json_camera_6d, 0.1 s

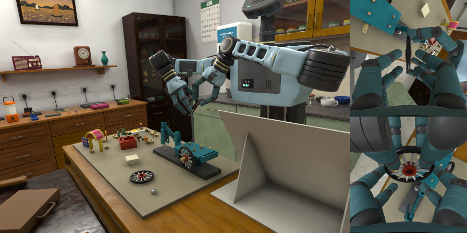R 61 -36 902, 55 84 3, -40 30 -87, 81, tips 18 -47 131, 19 50 131, -19 30 130, -19 -30 131. L 96 -68 873, -47 77 44, -80 -58 15, 22, tips 19 19 131, 19 -19 131, -19 -19 131, -19 19 131. Base. Camera 404, -6 -97 -23
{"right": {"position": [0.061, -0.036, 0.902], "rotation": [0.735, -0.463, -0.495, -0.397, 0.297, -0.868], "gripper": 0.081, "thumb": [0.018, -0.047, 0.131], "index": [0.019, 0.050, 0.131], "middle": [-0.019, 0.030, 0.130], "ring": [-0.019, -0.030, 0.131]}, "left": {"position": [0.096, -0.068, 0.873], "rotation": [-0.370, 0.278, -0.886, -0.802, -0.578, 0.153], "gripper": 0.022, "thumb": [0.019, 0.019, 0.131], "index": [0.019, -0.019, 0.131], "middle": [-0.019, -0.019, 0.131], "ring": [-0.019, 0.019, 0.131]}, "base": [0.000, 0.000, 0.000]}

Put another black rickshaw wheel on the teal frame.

{"right": {"position": [0.061, -0.036, 0.901], "rotation": [0.735, -0.463, -0.495, -0.397, 0.297, -0.868], "gripper": 0.067, "thumb": [0.018, -0.036, 0.131], "index": [0.019, 0.033, 0.131], "middle": [-0.019, 0.029, 0.130], "ring": [-0.019, -0.029, 0.130]}, "left": {"position": [0.096, -0.068, 0.874], "rotation": [-0.370, 0.278, -0.886, -0.801, -0.579, 0.153], "gripper": 0.020, "thumb": [0.019, 0.017, 0.131], "index": [0.019, -0.016, 0.131], "middle": [-0.019, -0.016, 0.131], "ring": [-0.019, 0.017, 0.131]}, "base": [0.000, 0.000, 0.000]}
